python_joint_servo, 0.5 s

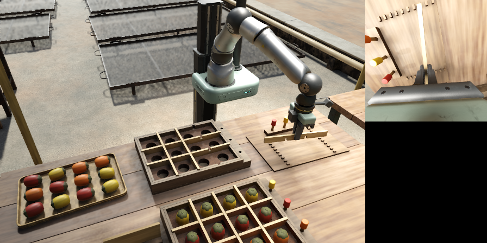R joints 22 44 38 83 -29 62 -56, 634 22 89, 1 0 -100, 98 -22 1, 7. Torso joints 468. Base. Camera 1297 -694 802, -76 28 -59, 36 93 -1
arm.servo_j([0.387, 0.776, 0.670, 1.452, -0.511, 1.084, -0.973])
arm.gripper.move(0.007)
torso.move(0.468)
base.move(0.000, 0.000, 0.000)

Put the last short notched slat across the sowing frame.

arm.servo_j([0.539, 0.672, 0.619, 1.582, -0.436, 1.017, -0.770])
arm.gripper.move(0.000)
torso.move(0.467)
